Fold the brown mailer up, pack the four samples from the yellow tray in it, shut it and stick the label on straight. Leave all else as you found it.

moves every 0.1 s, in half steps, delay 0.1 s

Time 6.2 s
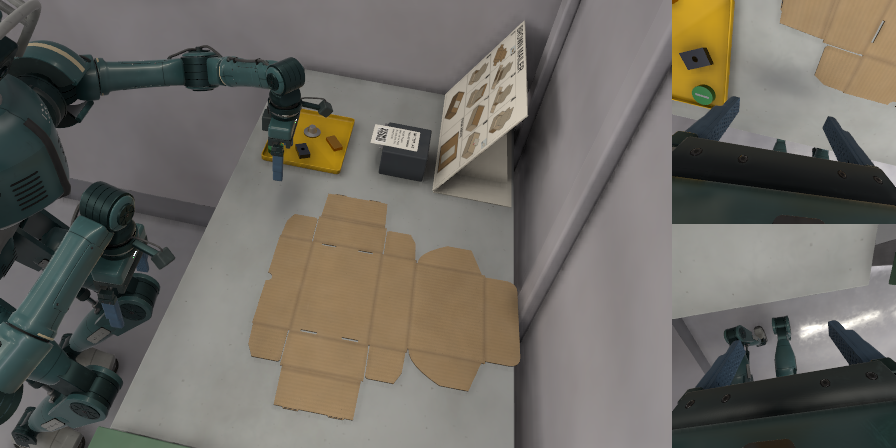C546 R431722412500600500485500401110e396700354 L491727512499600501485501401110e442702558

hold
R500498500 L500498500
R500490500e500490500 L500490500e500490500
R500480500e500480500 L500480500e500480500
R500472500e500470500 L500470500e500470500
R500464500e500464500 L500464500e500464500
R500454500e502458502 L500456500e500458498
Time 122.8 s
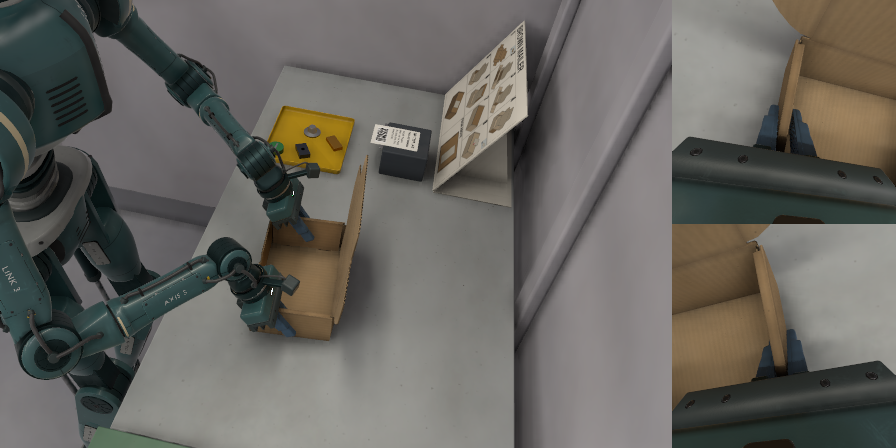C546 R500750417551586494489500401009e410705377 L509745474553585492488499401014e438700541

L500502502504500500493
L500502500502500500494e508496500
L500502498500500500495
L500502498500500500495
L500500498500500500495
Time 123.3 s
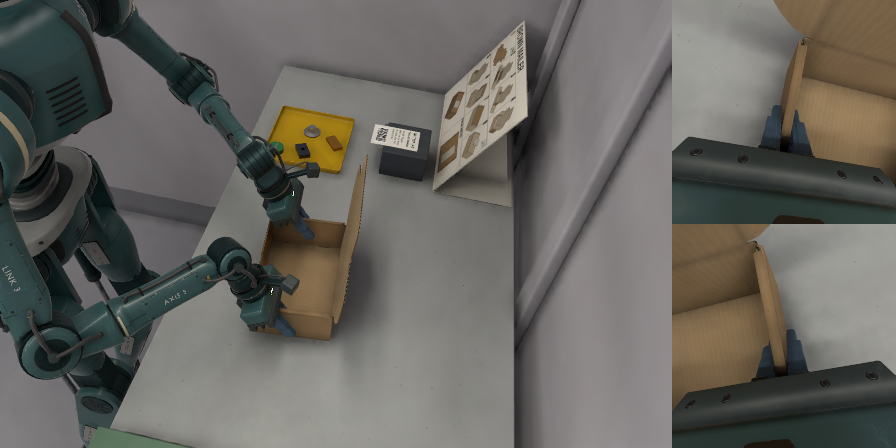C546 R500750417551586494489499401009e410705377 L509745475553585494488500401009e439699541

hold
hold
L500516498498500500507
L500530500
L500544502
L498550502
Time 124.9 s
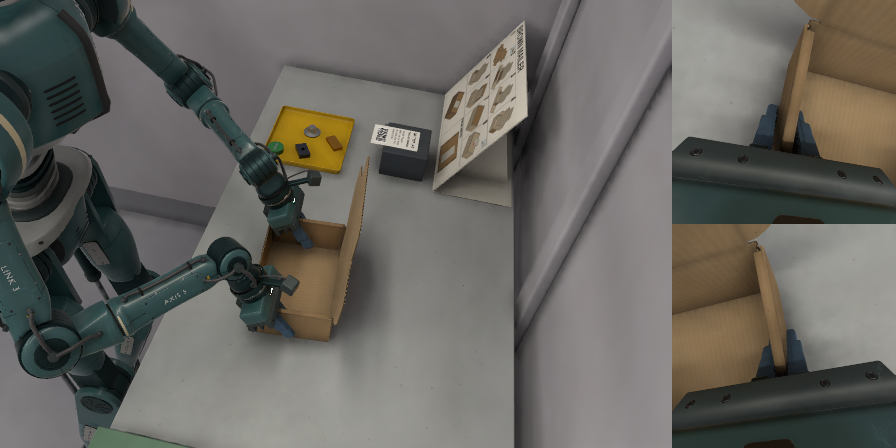C546 R500750416550586493488499401009e411705377 L508750474550586492487499401017e439700540

L502544506502498494497
hold
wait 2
L502522506
R502506504500498494517 L502504506502498492512
R502506502 L504500504
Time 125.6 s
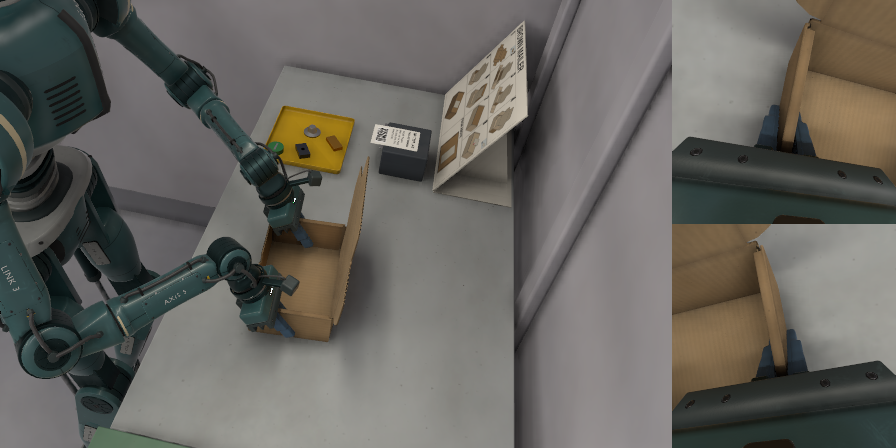C546 R500750416550586494488499401009e410706377 L508750474549587493487499401015e439700540

hold
R500508500 L502504502
R498504500 L498500502
R488476502 L488472504
R476442505 L478440505e503490520
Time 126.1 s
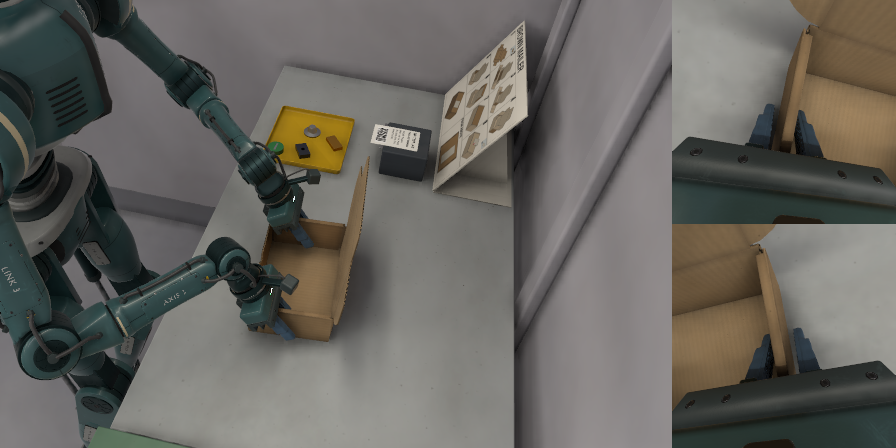C546 R500749417552585494489500401026e410705376 L508749475552585493488500401026e438700541

R470418505 L472416505e509486520
R472418503 L474418505e508488514
R484450502 L484450504e506492508
R494484500
hold
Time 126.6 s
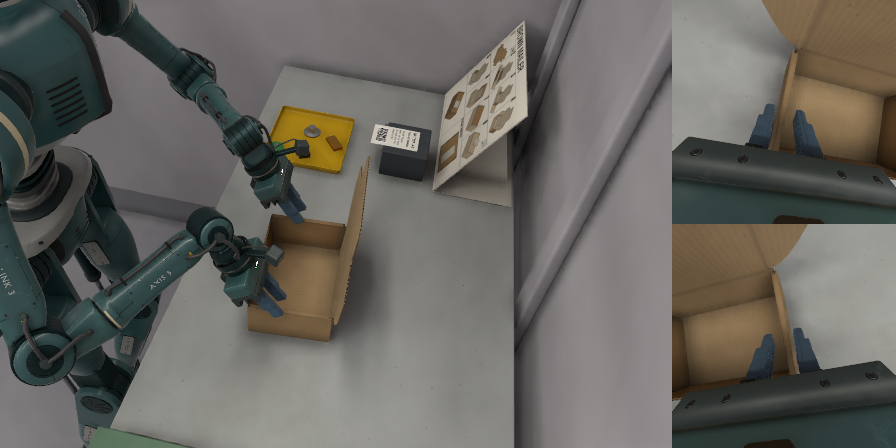C546 R494732418553585494489500401026e409704374 L502731475553585493488499401026e439698545

R500502500
hold
hold
R498502500
R496500500
hold
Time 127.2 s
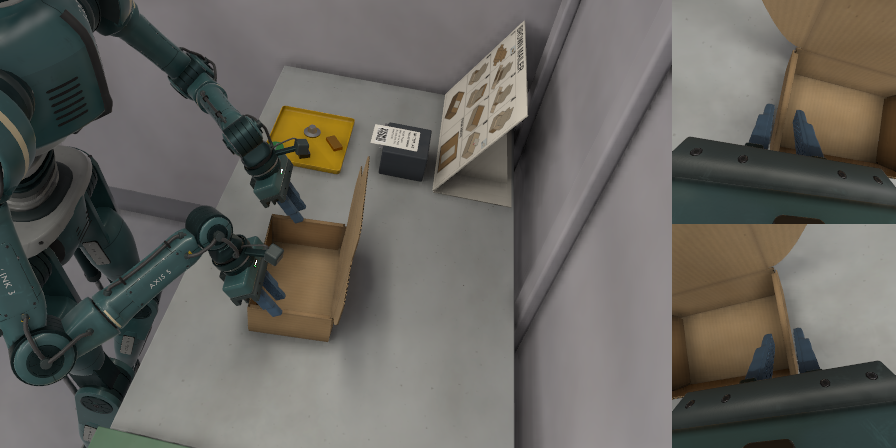C546 R494732418553585494489500401026e409704374 L502732475553585493488500401026e439698545

L500500500
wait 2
R491486476 L501490528502500508500
R483472450e483482454 L504478560502500516500
R476468427e468472435 L504472590503500520500
R472474411 L505474610503500520503
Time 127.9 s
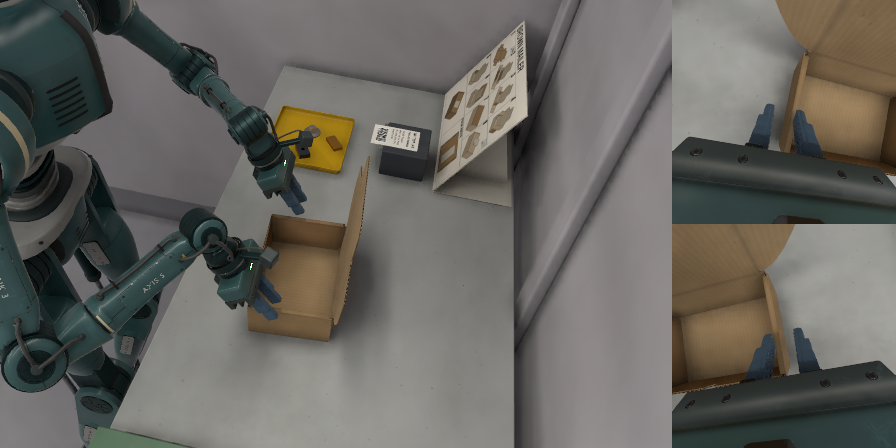C546 R491728410553585494489500401026e405701365 L503728484546589494488500401026e440694553

R468486403 L505482622502500518500
R470498405 L505494624502502518511
R476498417 L507504626504502518500
R482496434 L509512624504500516513
R491496464 L507520622502500516500
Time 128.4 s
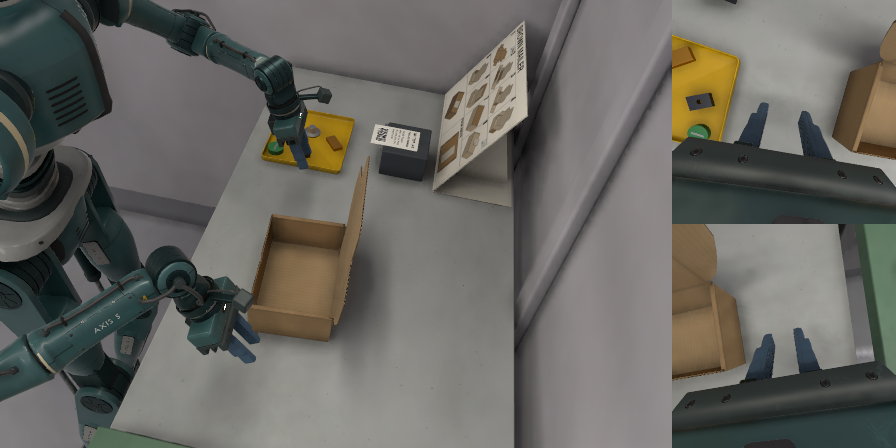C546 R483725386552585494489500401026e391689348 L504726518530595496487500401045e433682572

R498498488 L507524626502500518513
R500500500 L507522624502500518500
L507520624502500516514
L507514624504500516500
L507512618504500518507
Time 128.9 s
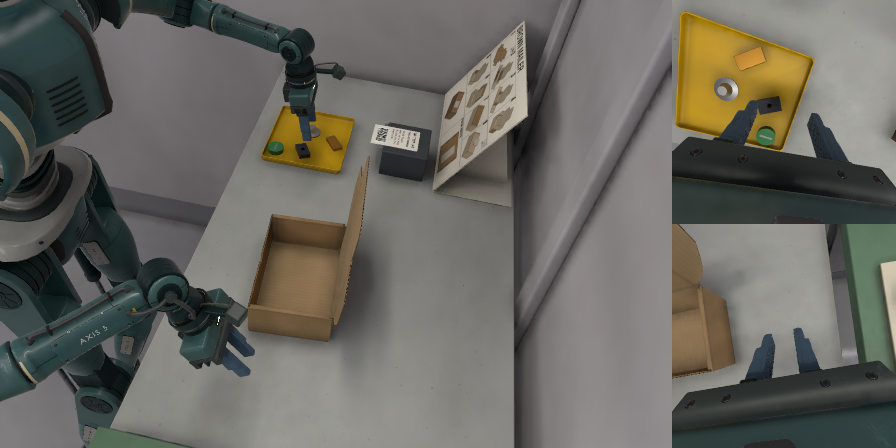C546 R483725382552585494489500401026e390688347 L506731552514599498487500401074e428673581

L506514596502500518500
L504518570502500518500
L501514536502500512500
hold
L498500500502500500500
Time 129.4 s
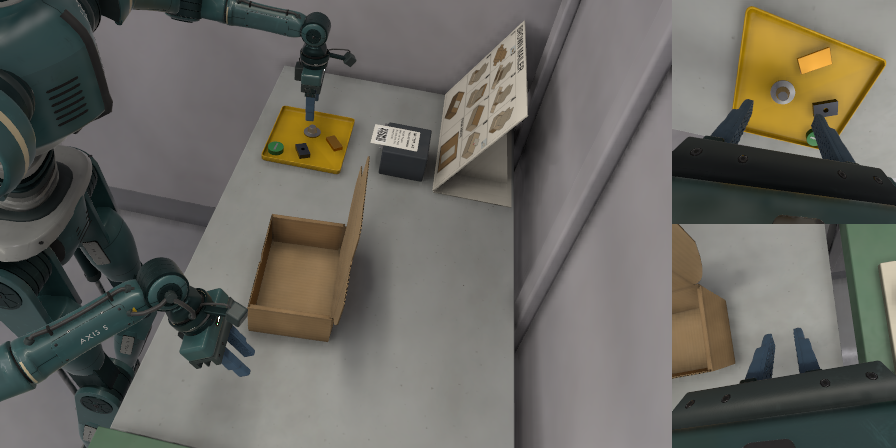C546 R483725383552585494489500401026e390688347 L507734571500600499487499401078e433672580

hold
L500502500502500500488
L502512500
L502520500500500500474
L502526500
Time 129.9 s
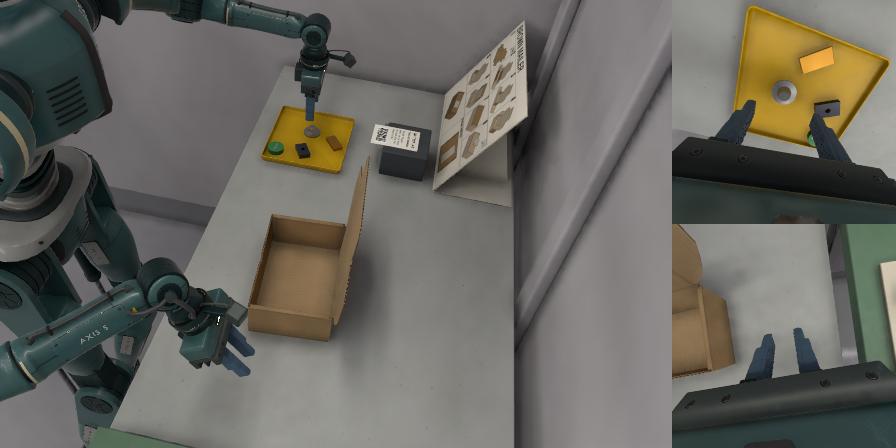C546 R483725383552585494489500401026e390688347 L507736571500600500487500401063e433672579

L500532500500500500483
L500534500
L502536498
L502534500
L500532500
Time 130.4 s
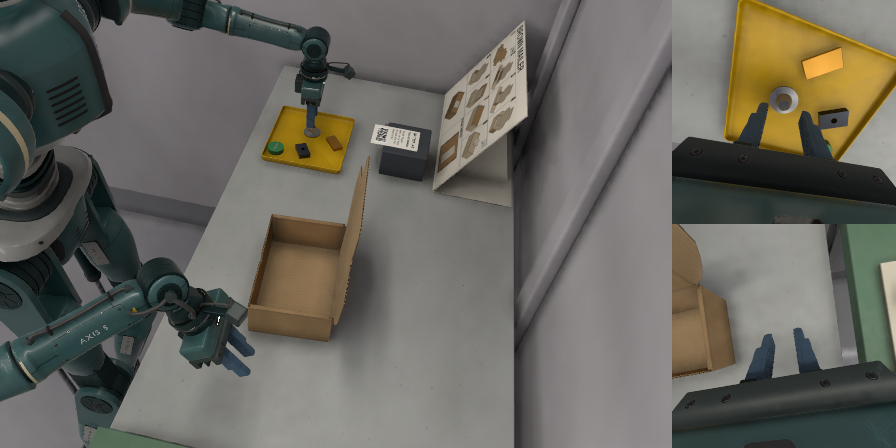C546 R483725383552585494489500401026e390688347 L507745571500600500487500401041e434676576

L500528500
L500522500
L500512498
hold
hold
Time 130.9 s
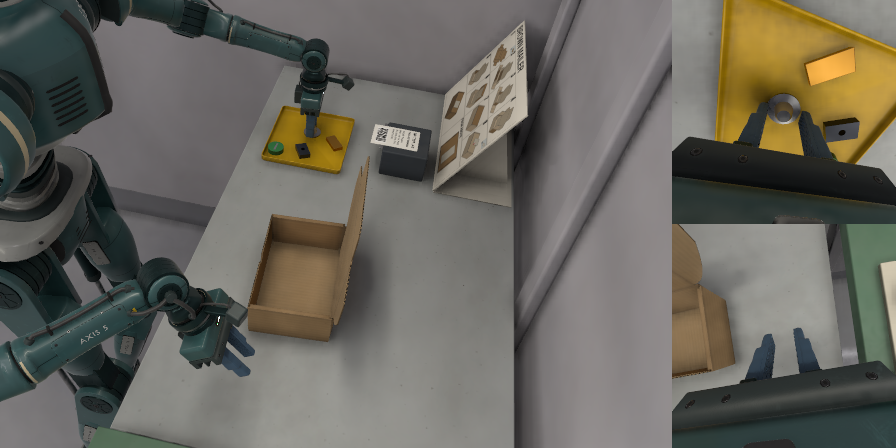C546 R483725383552585494489500401026e390688347 L507751571500600500487500401041e434678575

L500500500500500500460
hold
hold
hold
hold
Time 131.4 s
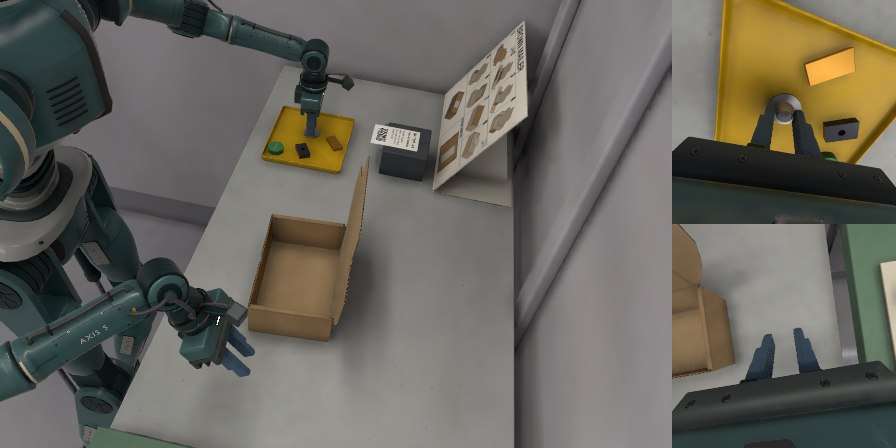C546 R483725382552585494489500401026e390688347 L507750571500600500487500401021e434678575

hold
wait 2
L500482502
L500460502
L500446500
L500450498
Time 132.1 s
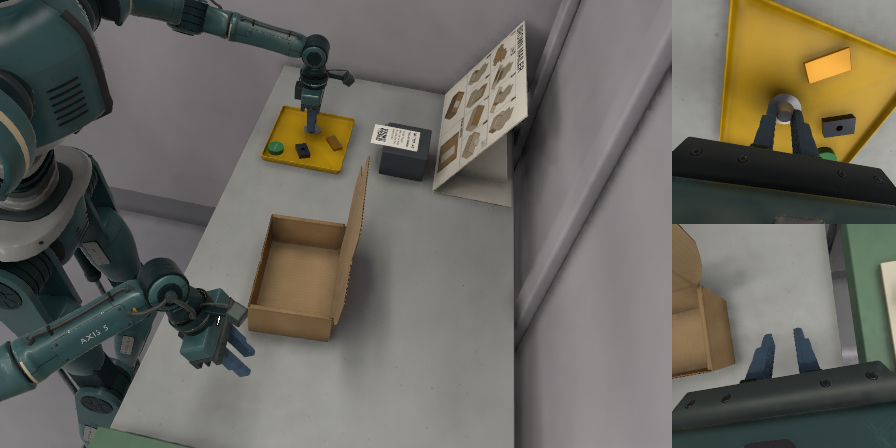C546 R483725383552585494489500401026e390688347 L507745571500600500487500401020e433675577

L500470500
hold
hold
hold
L499480476
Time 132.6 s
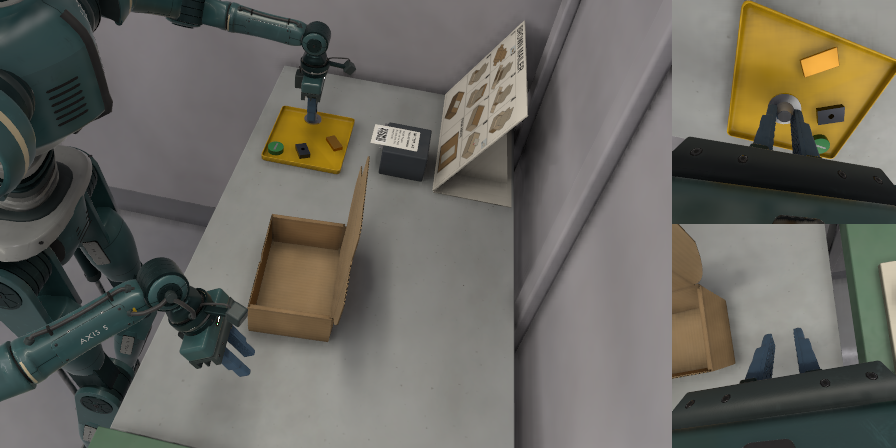C546 R483725383552585494489500401026e390688347 L507740571500600500487500401020e433674578

L499462448e502490506
L496464416
L493476390
L495484374
L495492374
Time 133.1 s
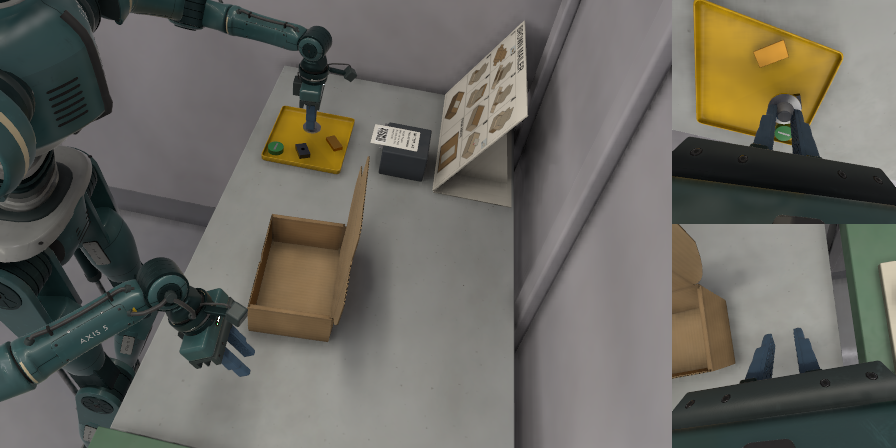C546 R483725383552585494489500401026e390689347 L506732547500600501487501401020e436676575

L495498374
L495500374498500500500
L493500376
L493498374
L493494374
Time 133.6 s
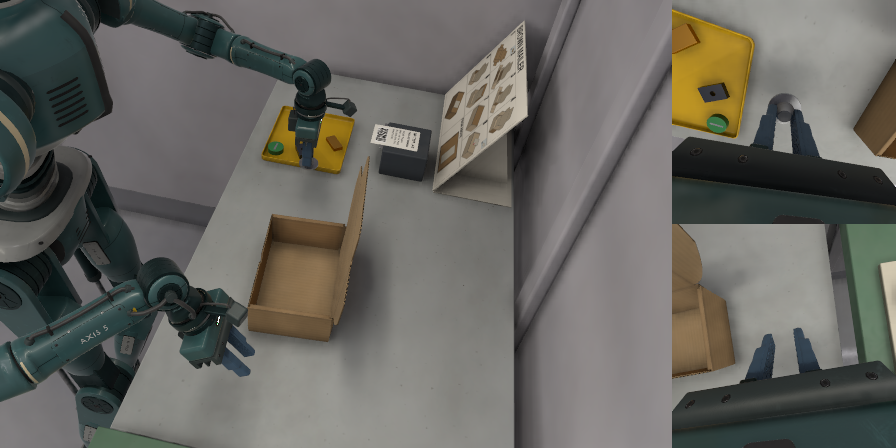C546 R483725383552585494489500401026e390689347 L505732512500600500487500401020e446685559

L495492374
L493488372
L493486374
L493484374498500500500
L493484376
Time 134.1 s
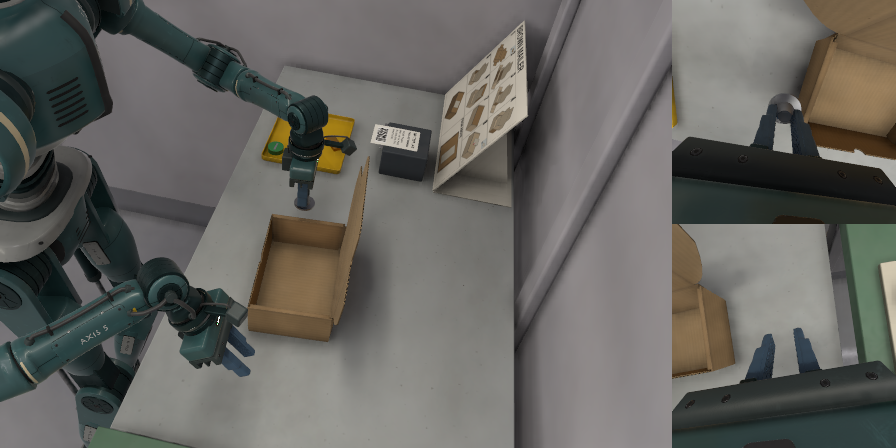C546 R483725383552585494489500401026e390689347 L503729478500600500487500401020e456688534

L491488376e526486403
L491496376
L493514380
L491536386
L494568412
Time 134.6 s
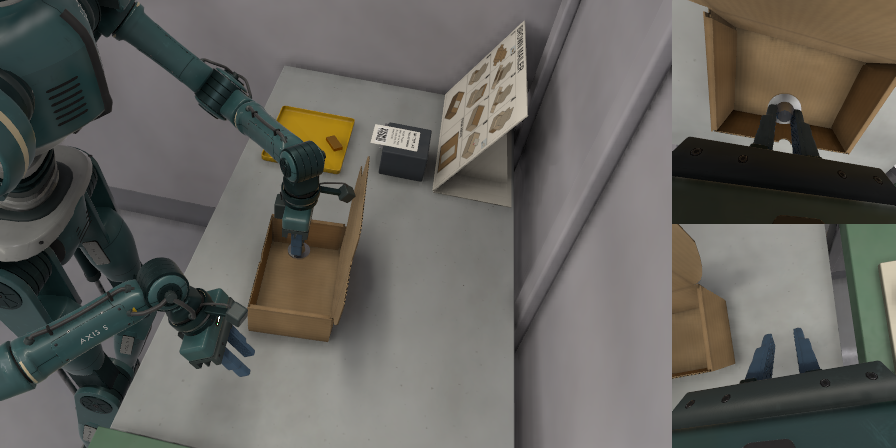C546 R483725382552585494489500401026e390688347 L501731445500600500487500401020e459684506

L495594442
L497584474
L500560494
R500500500 L502538502
L500526502
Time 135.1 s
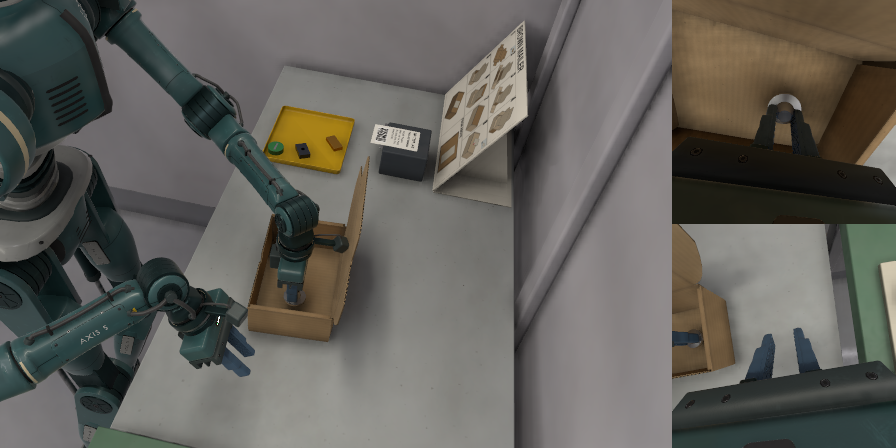C546 R483725383552585494489500401026e390688347 L501750437500600500487500401020e455686496

hold
L500504502
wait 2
L500504502500500502515
L500504502500500502514
hold
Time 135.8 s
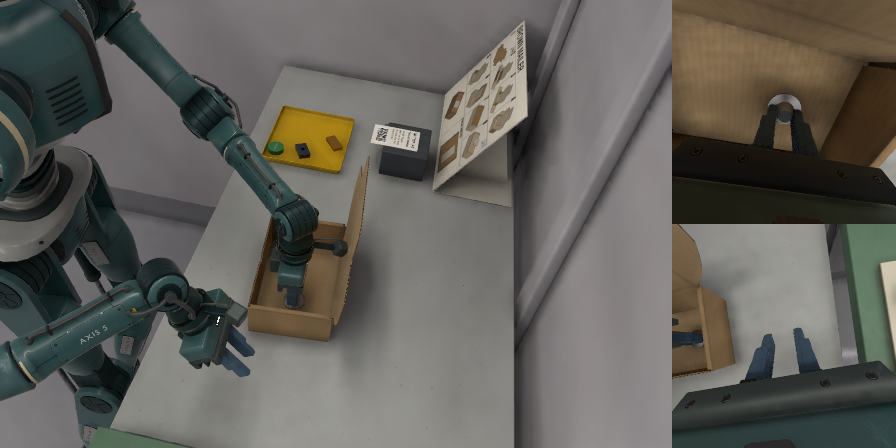C546 R483725382552585494489500401026e390688347 L501751437500600500487500401026e455686496

hold
L500484502
L500458506
L503434524
L503422548e520500562
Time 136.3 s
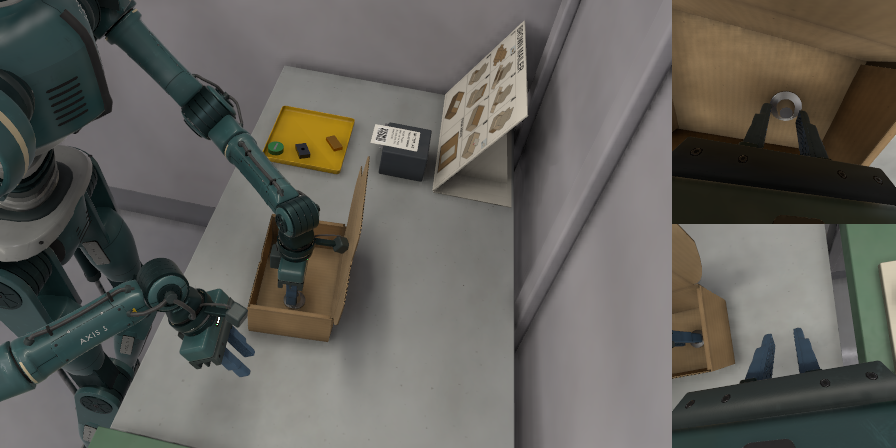C546 R483725382552585494489500401026e390688347 L501745438500600500487500401034e456686500

L502428574500506500500e520502580
L502448596502516500500e510504594
L505468610502524500500
L505484616500528500500
L503496618500530502503
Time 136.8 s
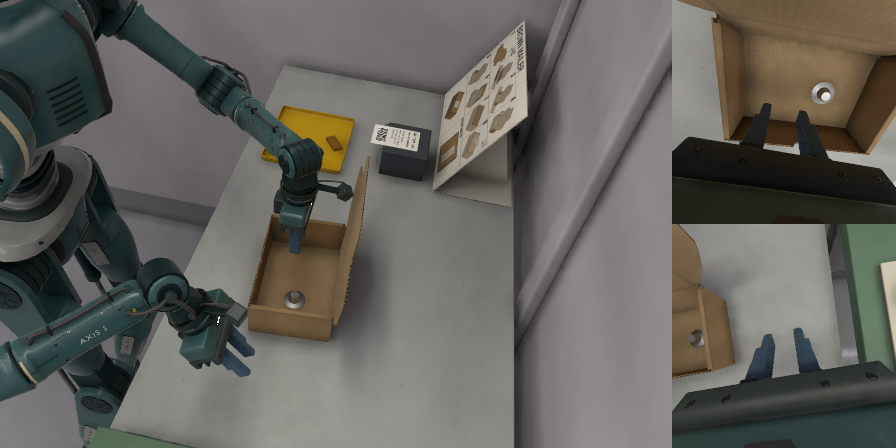C546 R483725382552585494489500401026e390688347 L501730462501600500474500403034e458687526

L503500616502532502500
L503502616502534500508
L501502618502534500500
L501500616500532500506
L501500616500534500500
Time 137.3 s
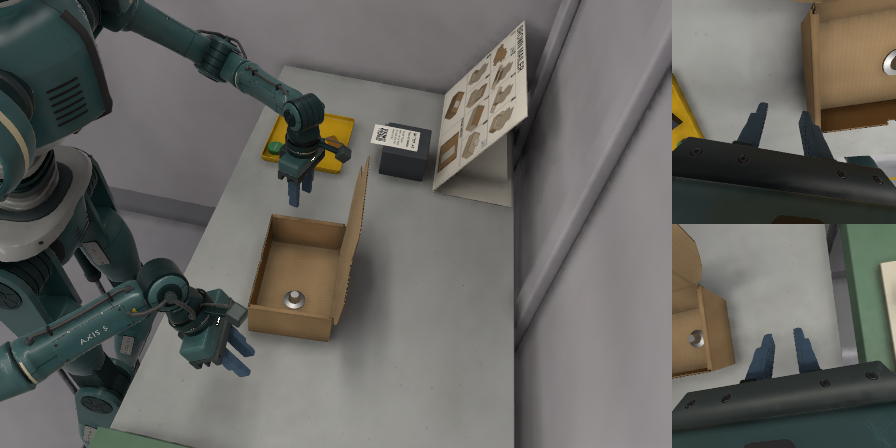C546 R483725382552585494489500401026e390688347 L502730494500600500445500416046e451684552

L501498614502534500505
L501498618502534500500
L499498616500534500506
L499500616500534500500
L499504612502534500505
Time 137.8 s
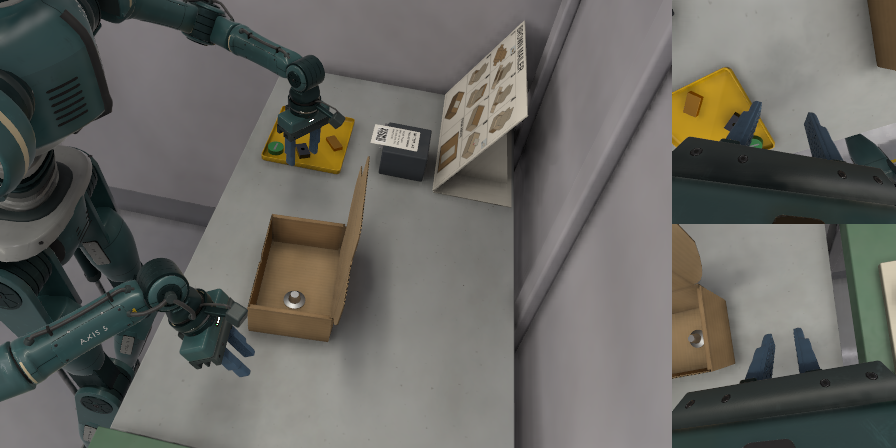C546 R483725383552585494489500401026e390688347 L501730526500600499422500438059e440674573

L501508610502536500500
L500516594502536500500
L500524572502536500500
L501522544500528500500
L500510518
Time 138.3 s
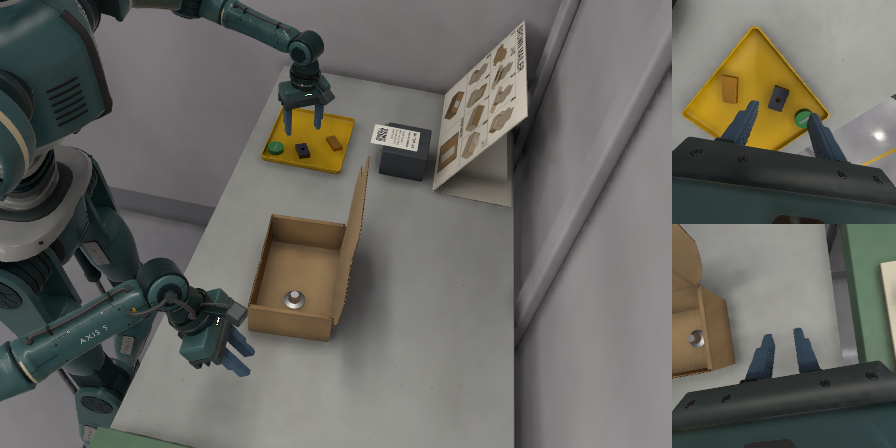C546 R483725383552585494489500401026e390688347 L501734550500600500406500467064e434668581

hold
hold
hold
L500522500500502500489
L502546500500504500481
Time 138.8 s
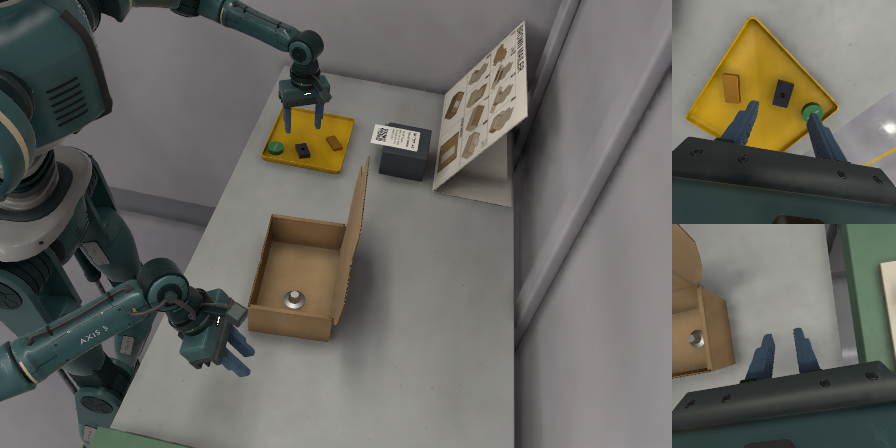C546 R483725382552585494489500401026e390688347 L501736551500600500405500470062e433669581

L502562500500504500500e506516488
L502564500
L500560500502502498500
L498552500
L500528500500500500500
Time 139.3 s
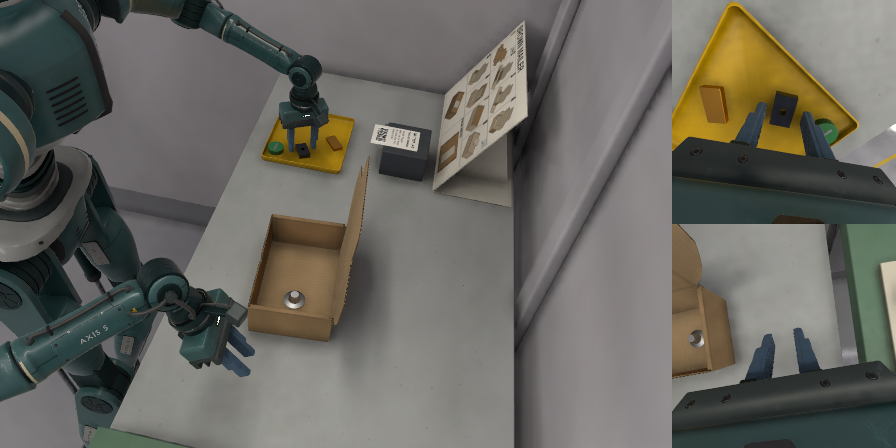C546 R483725382552585494489500401026e390688347 L502752552500600500404500472045e435674577

hold
hold
L500504500500500500460
L500504500500500498460
L500504500500500498460
L500504500500500500465
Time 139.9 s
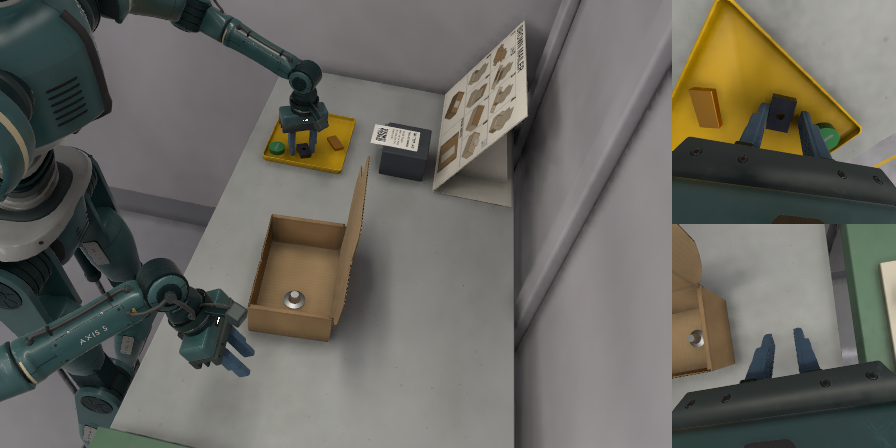C546 R483725382552585494489500401026e390688347 L502753551500600500404500472031e435675577

hold
hold
hold
hold
L500484500
L500462500
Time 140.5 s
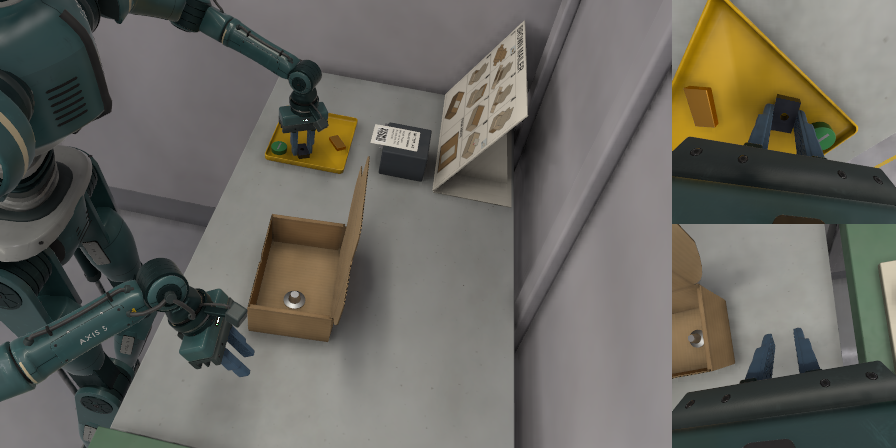C546 R483725382552585494489500401026e390688347 L501752551500600500404500472027e435674577

L502448502
L500450500
L500468500
hold
hold
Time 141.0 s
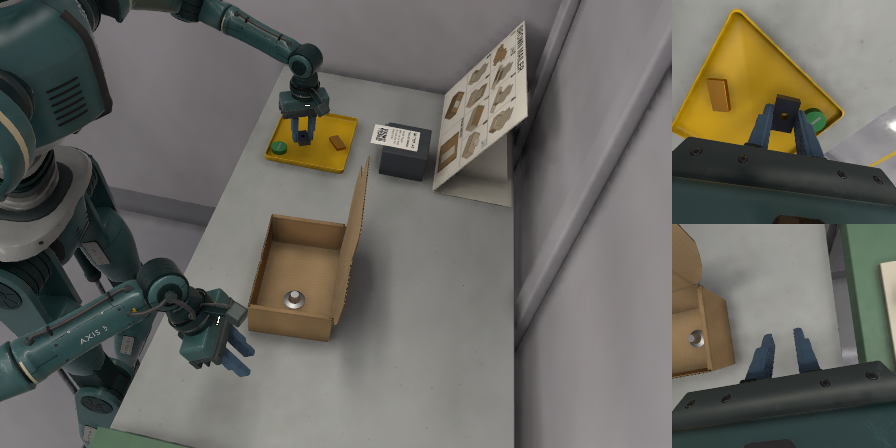C546 R483725382552585494489500401026e390688347 L502742551500600500404500472027e434671579

L499478480500488500500
L499458454500476500500
L498458422500472500500
L495470396498470500500
L495482382498468500500
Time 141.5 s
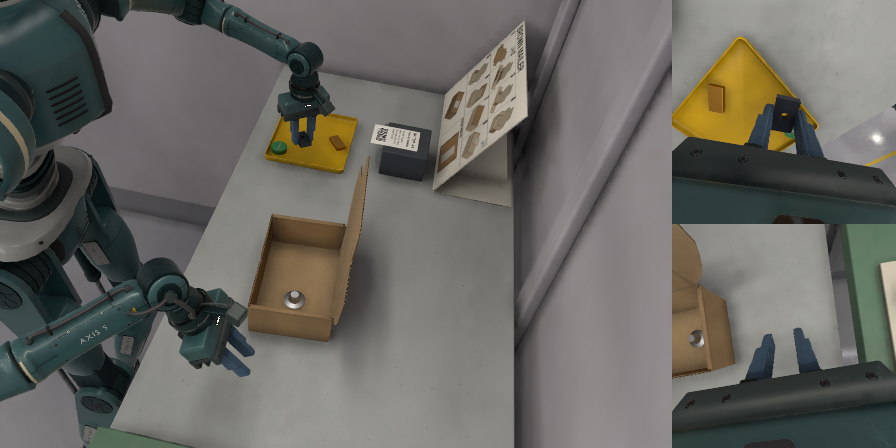C546 R483725382552585494489500401026e390688347 L501734536500600500411500454027e438673576

L497490378500470500500
L495492376500470502500
L495492378498470502500
L495488380498470500500
L493484380500470500500
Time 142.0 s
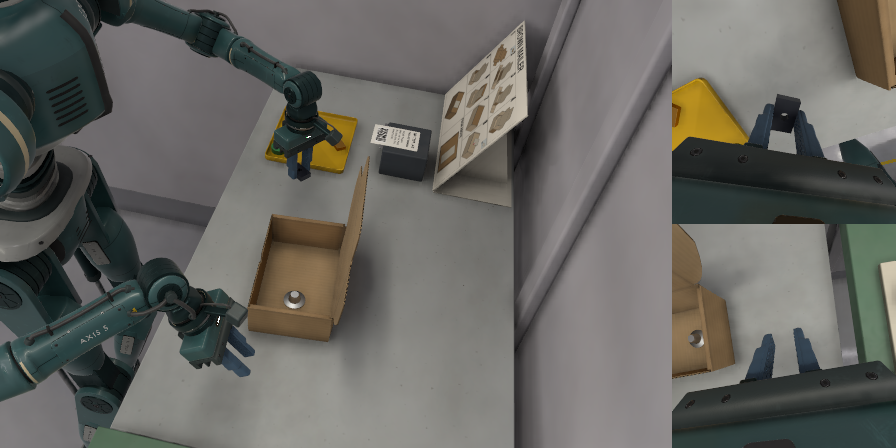C546 R483725383552585494489500401026e390688347 L500732502500600500428500430027e449683557

L491482378500472500500
L491484380498474500500
L491486378498478500500
L491496380500486500500
L489518384500494500500
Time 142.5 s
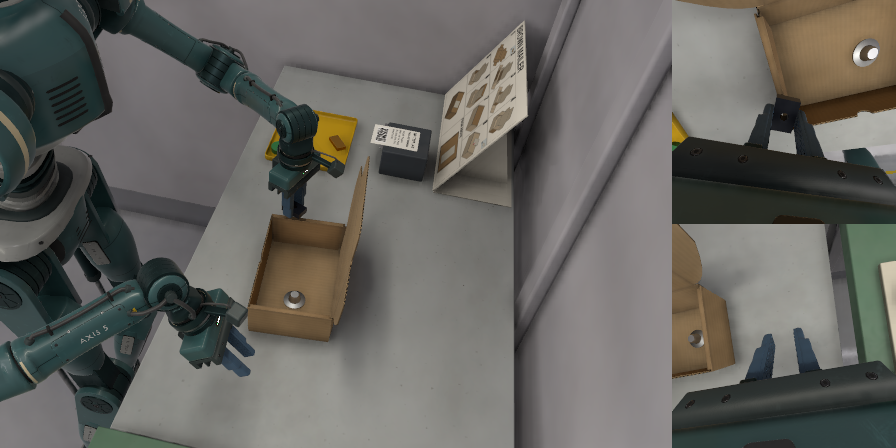C546 R483725383552585494489500401026e390688347 L498728469500600500445500416027e457687531

L489542394e506504414
L494574422e494510434
L497596452e485516454
L498584482
L498558496
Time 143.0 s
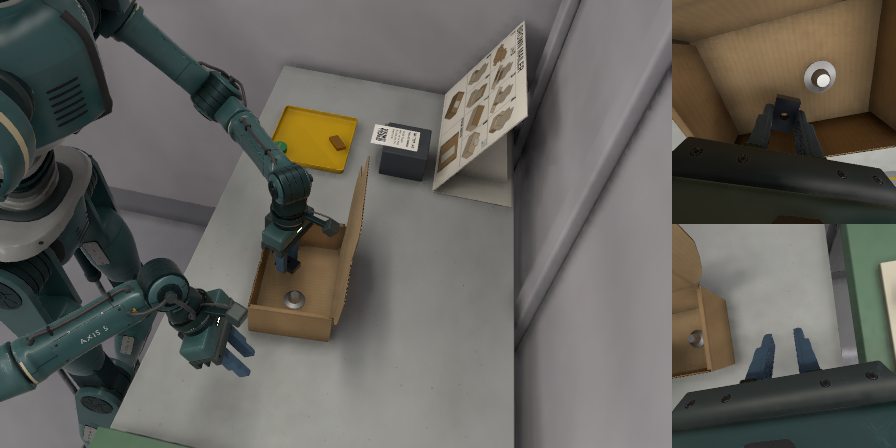C546 R483725382552585494489500401026e390688347 L496747451500600500446500416027e456690514

L500540502
L500526502
L500514502
hold
hold
L500504502500500500515
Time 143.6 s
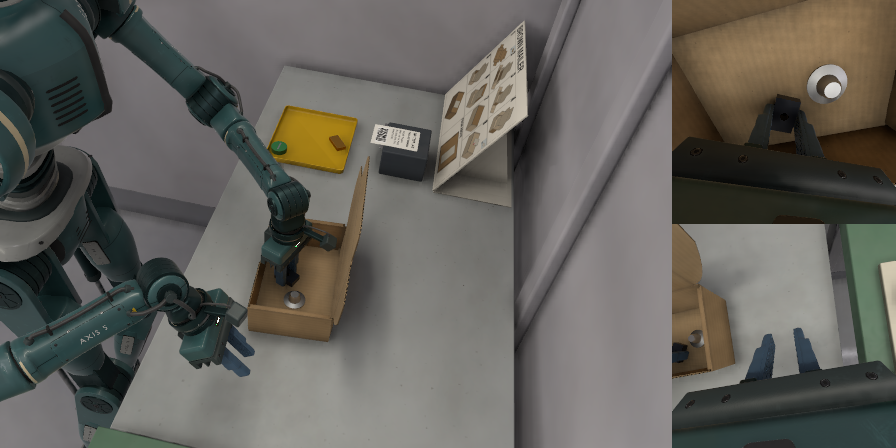C546 R483725382552585494489500401026e390688347 L496753451500600500446500416027e455691513

L500504502500500500514
hold
L500504502
hold
hold
L500488504
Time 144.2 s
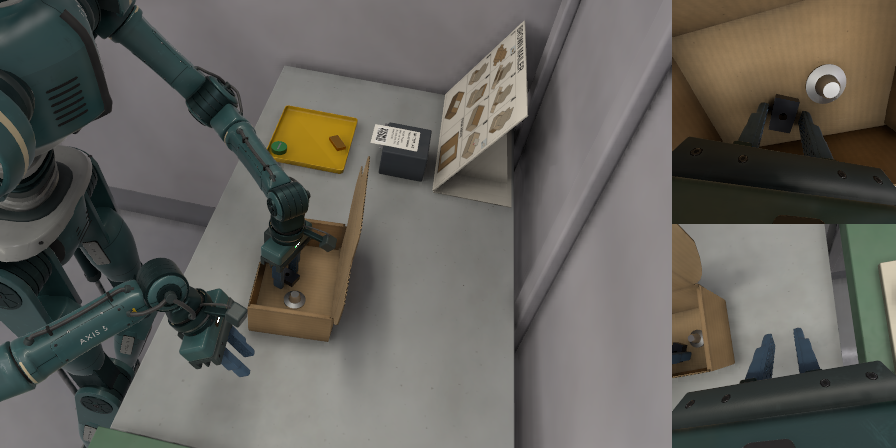C546 R483725382552585494489500401026e390688347 L496753451501600500446500416041e455691513

L500460508
L496430518
L491412538
L488416564500496500500
L484434588500492502500
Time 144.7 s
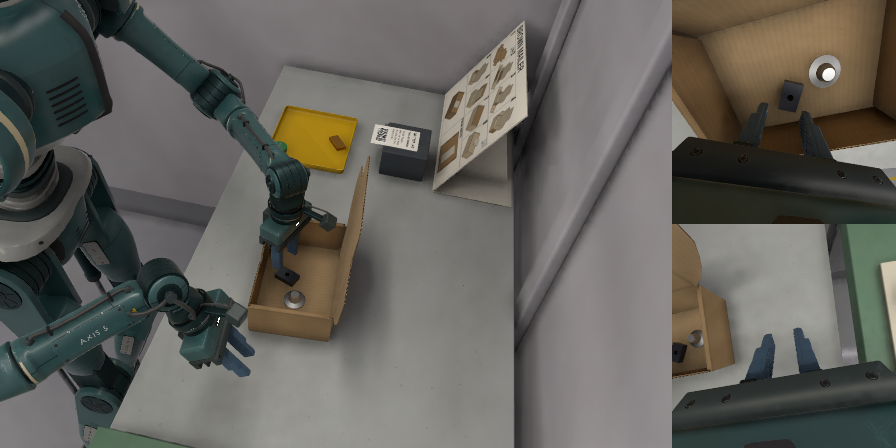C546 R483725382552585494489500401026e390688347 L495737457501600500446500416041e456689524

L483456604500488502500
L481476615500486500500
L483492616500486502505e465492603
L485500620502486502500
L487504618502486500510
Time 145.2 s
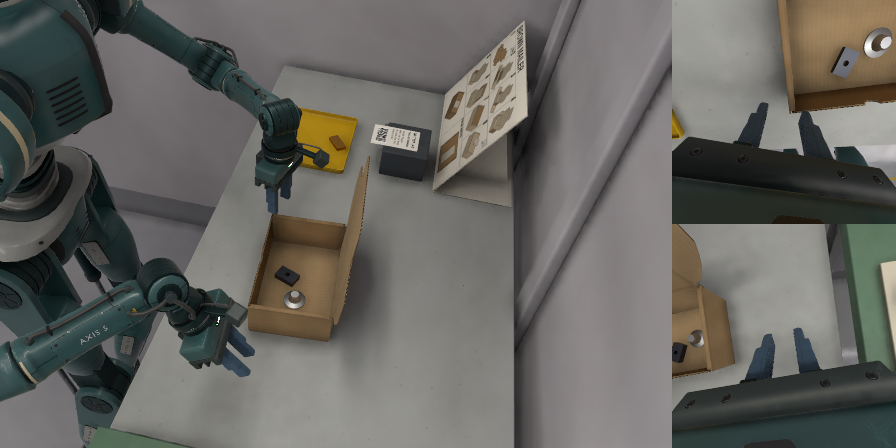C546 R483725382552585494489500401026e390688347 L490729487500600499456500410046e448688551

L489506618500486500500
L491506616500486502505
L493504616502486502500
L493504616502486500506
L493504618500486500500
